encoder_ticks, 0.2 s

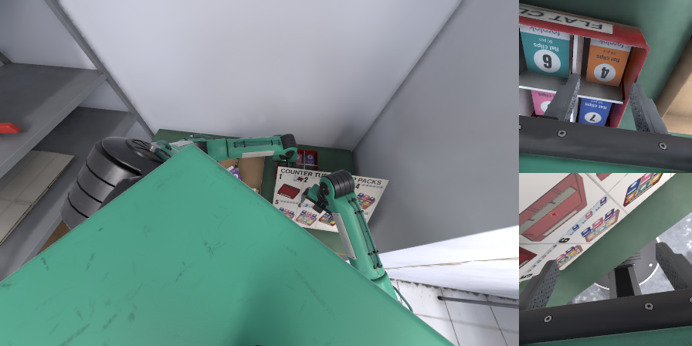R joints 24 5 -53 106 24 -115 60, 424 24 1010, 0 0 -100, 0 -100 0, 110. L joints 31 37 -53 88 37 -79 -108, 580 280 896, 15 9 -98, -54 84 -1, 57. Torso joints 882. Base. Camera 108 46 1658, 40 33 -85, 64 -77 0
2317,2107,1450,3253,2319,740,2730,110,2400,2465,1444,3045,2464,1150,824,57,882,0,0,2048

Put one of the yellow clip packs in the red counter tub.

2317,2107,1450,3254,2319,740,2730,110,2404,2482,1463,3088,2478,1105,864,76,882,0,0,2048
